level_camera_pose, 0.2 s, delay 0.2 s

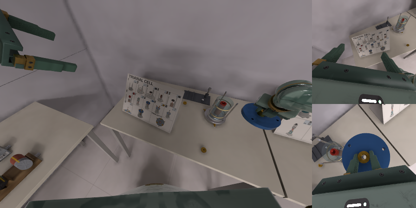R 512 389 307, 41 84 36, 68 -2 -73, 31. L -247 101 278, 42 57 71, 62 40 -68, 110. Base. Camera 1513, 0 73 68, 100 0 0
R628597327541584536568498427031 L438525320542557571562540432110 B500500500

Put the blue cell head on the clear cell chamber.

R620598343548583529553499415021 L438525319542557571562540432110
